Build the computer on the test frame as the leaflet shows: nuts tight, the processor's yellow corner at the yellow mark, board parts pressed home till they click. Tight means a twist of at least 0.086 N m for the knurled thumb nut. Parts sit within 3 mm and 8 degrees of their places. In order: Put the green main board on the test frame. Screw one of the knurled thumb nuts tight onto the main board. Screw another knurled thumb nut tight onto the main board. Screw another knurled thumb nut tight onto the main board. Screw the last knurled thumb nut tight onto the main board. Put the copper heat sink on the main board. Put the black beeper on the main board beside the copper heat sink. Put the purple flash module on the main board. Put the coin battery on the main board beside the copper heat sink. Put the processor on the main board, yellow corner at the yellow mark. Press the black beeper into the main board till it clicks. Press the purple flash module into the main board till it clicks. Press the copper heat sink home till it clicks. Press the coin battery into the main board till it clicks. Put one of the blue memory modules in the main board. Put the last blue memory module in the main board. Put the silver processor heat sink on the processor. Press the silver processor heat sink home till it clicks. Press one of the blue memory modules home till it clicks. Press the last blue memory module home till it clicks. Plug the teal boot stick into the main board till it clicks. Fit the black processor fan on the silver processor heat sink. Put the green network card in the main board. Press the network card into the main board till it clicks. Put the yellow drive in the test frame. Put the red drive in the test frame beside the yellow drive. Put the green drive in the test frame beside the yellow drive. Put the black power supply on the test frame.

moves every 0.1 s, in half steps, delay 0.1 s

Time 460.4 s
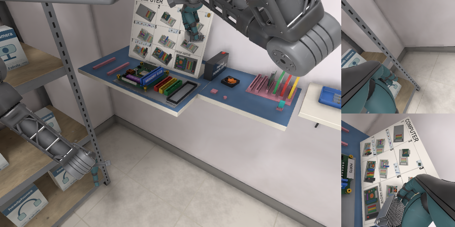C540 R518567450529596505485500599051t514513625i523579625m506579625r490543556e559545356 L427682376500600500534500406096t515512623i521394624m504394625r487393622e387559360

R400512511500544500500
R403526514498542499500
R406544519498542499500
R409560524501542498500
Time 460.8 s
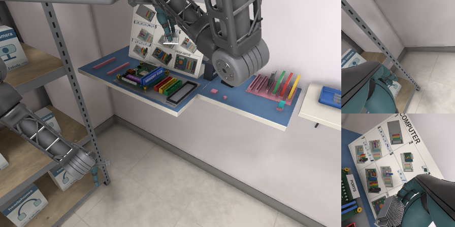C540 R498571452529596495517500599051t514513625i523579625m506579625r490543556e535555368 L427682376500600500534500406096t515512623i521394624m504394625r487393622e387559360

R412574527501542498500
R419580526500540500500
R427582524500536500500e413494533
R441580520500530500500e444488539
